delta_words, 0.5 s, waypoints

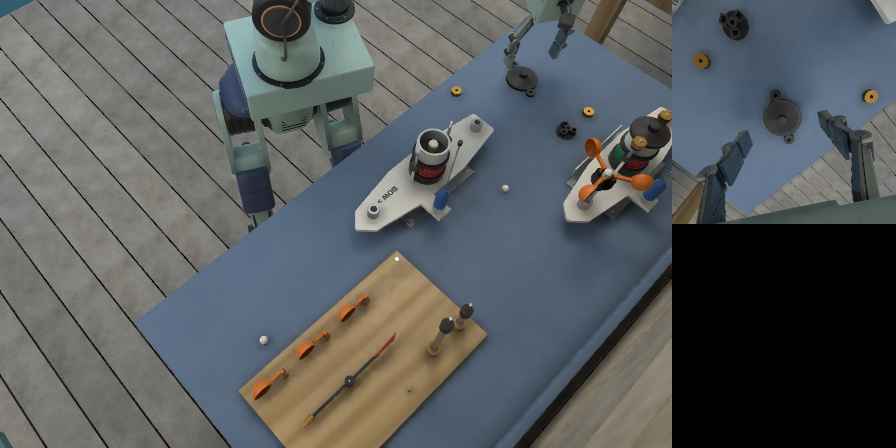R 444 918 920, -1 100 -1, -97 -1 -26, 100. Base. Camera 1004, 0 88 47, 100 0 0

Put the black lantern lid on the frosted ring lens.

R right 4 down 31 away 4 tipaway 1 ccw 1 tipright 1
